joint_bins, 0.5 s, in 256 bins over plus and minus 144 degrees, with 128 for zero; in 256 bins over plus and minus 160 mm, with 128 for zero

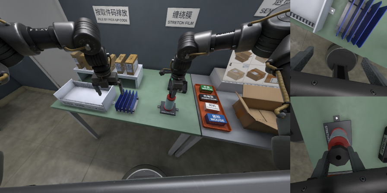R joints 115 22 -120 100 -67 19 -97, 540 -194 166, 0 0 -100, 99 -14 0, 40. L joints 111 23 -100 103 -84 18 169, 513 168 212, 0 0 -100, 0 -100 0, 110. Torso joints 722. Base. Camera 129 -4 597, 67 -3 -74, -5 -100 0

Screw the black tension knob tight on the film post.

126 129 131 127 125 127 184 67 128 128 128 128 128 128 128 255 128 128 128 128
